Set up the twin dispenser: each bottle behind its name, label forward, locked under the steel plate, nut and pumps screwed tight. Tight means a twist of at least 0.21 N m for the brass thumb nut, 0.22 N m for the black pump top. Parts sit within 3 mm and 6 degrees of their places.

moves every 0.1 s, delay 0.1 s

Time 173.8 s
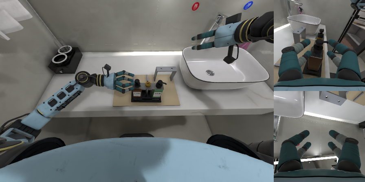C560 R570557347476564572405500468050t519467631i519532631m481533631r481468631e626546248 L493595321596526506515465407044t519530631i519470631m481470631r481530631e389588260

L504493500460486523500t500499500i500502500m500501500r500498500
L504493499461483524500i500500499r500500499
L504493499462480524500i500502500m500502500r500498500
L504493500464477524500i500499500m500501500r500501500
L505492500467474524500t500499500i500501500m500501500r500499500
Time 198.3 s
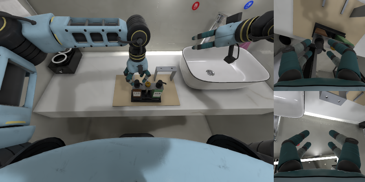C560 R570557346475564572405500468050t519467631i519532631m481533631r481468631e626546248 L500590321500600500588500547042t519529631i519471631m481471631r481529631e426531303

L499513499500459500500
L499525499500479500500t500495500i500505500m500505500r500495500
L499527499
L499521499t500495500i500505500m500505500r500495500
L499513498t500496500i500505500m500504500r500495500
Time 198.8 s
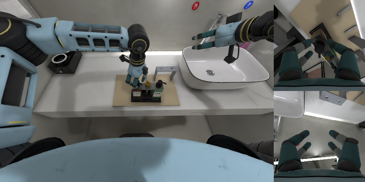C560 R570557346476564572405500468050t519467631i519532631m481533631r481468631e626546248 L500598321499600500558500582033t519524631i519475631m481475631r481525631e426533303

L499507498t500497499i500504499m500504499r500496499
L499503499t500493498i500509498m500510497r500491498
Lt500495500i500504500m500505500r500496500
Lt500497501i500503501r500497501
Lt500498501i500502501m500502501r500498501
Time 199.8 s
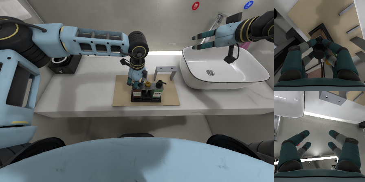C560 R570557346475564572405500468050t519467631i519532631m481533631r481468631e626546248 L500601321500600500559500581013t519514632i519485632m481485631r481514631e426534304

L499501499500547500500t500492497i500510496m500511496r500492496
L499501499500564500500t500489496i500516493m500517493r500486494e499505501
L499500499500566500500t500490495i500517492r500486493
L499500499500547500500t499491496i500515493
L499500499500524500500
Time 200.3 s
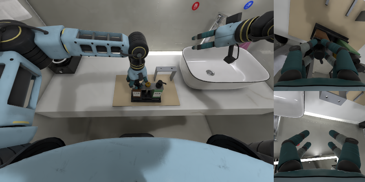C560 R570558346475564572405500468050t519467631i519532631m481533631r481468631e626546248 L500602321499600500599500514007t519510630i519487630m481489630r481511630e426536304

hold
Lt499495498i500510496m500508497r500492497
Lt499494498i500512495m500510496r500490496
L499500499500504499500t499492497i500514494m500513495r500488495
L499500499500524499500i500515493m500513494r500487494
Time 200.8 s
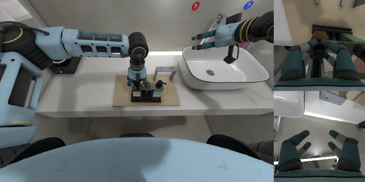C560 R570558346475564572405500468050t519467631i519532631m481533631r481468631e626546248 L500602321500600500600500504007t519511630i519487630m481489630r481512630e426537304

L500500499500543500500
L500500499500540500500t499493497i500513494m500510495r500489495
Lt499495498i500511495m500508497r500490496
L500500499t499494498i500513495m500509496r500489496
Lt498493497i500515494m500511495r500487495
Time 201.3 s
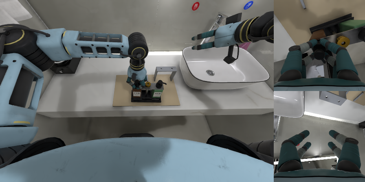C560 R570557346475564572405500468050t519467631i519532631m481533631r481468631e626546248 L500602321500600500594500465005t521508629i519487630m481491629r481511630e426538304

Lt498493497i500516493m500511495r500487494
L500500499500503500500t498493497r500487494
L500499499500518500500m500511495
L500499499500532500500
L500499499500530500500
hold
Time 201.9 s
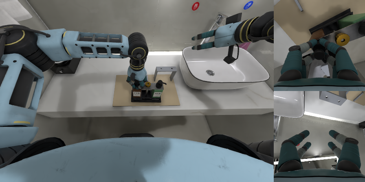C560 R570558346475564572405500468050t519467631i519532631m481533631r481468631e626546248 L500602321500600500581501441003t521506629i519487630m481493629r481510630e426539304

hold
hold
hold
L499499499500485499500
L499499499500470499500t498495498
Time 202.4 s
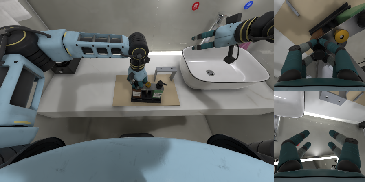C560 R570557346475564572405500468050t519467631i519532631m481533631r481468631e626545248 L500602321499600501579501439003t521506629i519487630m481493629r481510630e426539304

L499499498500471499500t498501499i500509496m500503498r500494497e499495499
Lt498511501i500494500m500490501r500509501
Lt498518501i500485501m500482502r500519502
Lt499518501i500484501m500481502r500521502
Lt499512500i500486500r500516501
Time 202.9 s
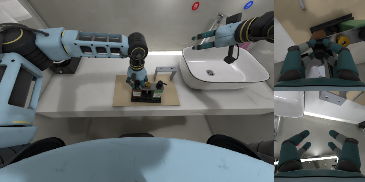C560 R570557346475564572405500468050t519467631i519532631m481533631r481468631e626546248 L500602321500600501593500464027t519522631i519479631m481480631r481519631e426537304

Lt499504500i500494500m500494500r500507500
Lr500501500
L499498500t500499500i500501500
L499492499
L499482499
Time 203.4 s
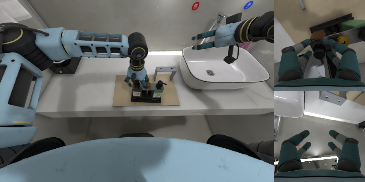C560 R570557346475564572405500468050t519467631i519532631m481533631r481468631e626546248 L500601321500600500593500464042t518529631i519471631m481471631r481529631e426537304

L499469499
L499458499501500499500t500501500i500499500r500501500
L495449501506500496500
L490445503512500492500m500499500
L482443506518500488500r500501500
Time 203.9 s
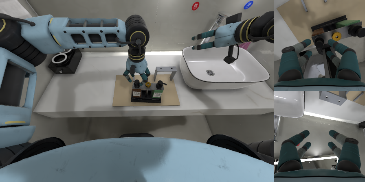C560 R569558346475564572405500468050t519467631i519532631m481533631r481468631e626546248 L499583322505600507593498464043t519529631i519471631m481471631r481529631e421529301

L476445510521500485500t500502500i500498500m500498500r500502500
L469449514522499483500
L463456518523497482500t500502500i500498500m500498500r500502500
L459465521522492480500m500498500
L456472523521488477500t500502500i500498500m500497500r500502500
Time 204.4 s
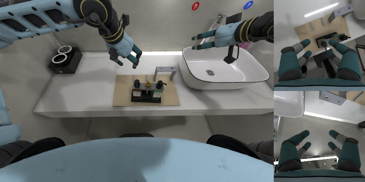C560 R570557346475564572405500468050t519467631i519532631m481533631r481468631e626546248 L488562328526589537592488464046t519531631i519469631m481469631r481531631e398528288

L454481524518486474500m500498500r500502500
L453488525515485474500
L453495526507484477500
L455501525498483480500
L464507520493484484500
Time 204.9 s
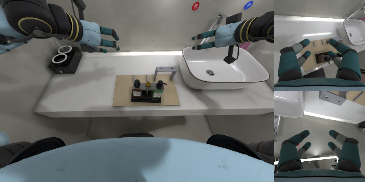C560 R570557347475564572405500468050t519467631i519532631m481533631r481468631e627546248 L468555341544565562589460479049t519533631i519468631m481467631r481533631e379539269

L475509514492487487500
L486507507495492493500
L494504502497496497500e499498497
hold
hold
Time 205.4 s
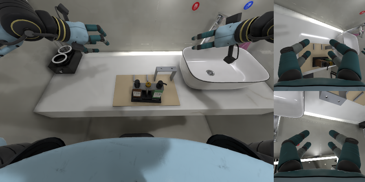C560 R570557347476564572405500468050t519467631i519532631m481533631r481468631e626546248 L460558346544564563584446496049t519533631i519468631m481467631r481533631e377541264

hold
hold
hold
L500499499
hold
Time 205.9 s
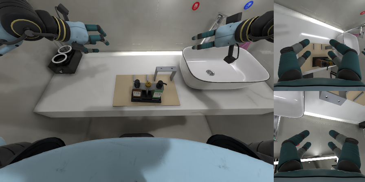C560 R570557347476564572405500468050t519467631i519532631m481533631r481468631e626546248 L460558346544565563584446497049t519533631i519468631m481467631r481533631e377540265

hold
hold
hold
hold
hold
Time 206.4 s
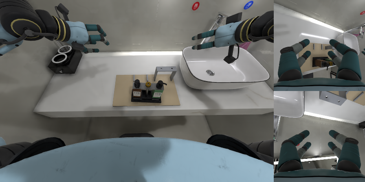C560 R570557347476564572405500468050t519467631i519532631m481533631r481468631e626546248 L460558346544565563584446497049t519533631i519468631m481467631r481533631e377540265

done
